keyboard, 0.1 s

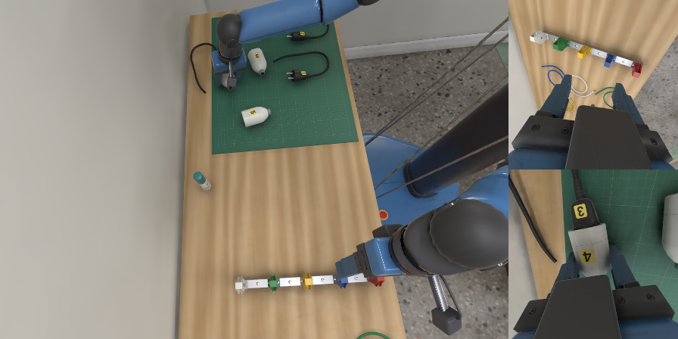R -154 727 589, -23 96 14, 94 18 29, 49. L 146 542 4, -29 94 -16, 95 31 6, 66. Base. Camera 752, -8 93 35, 100 9 0

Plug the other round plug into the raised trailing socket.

R> f1 s1 z23
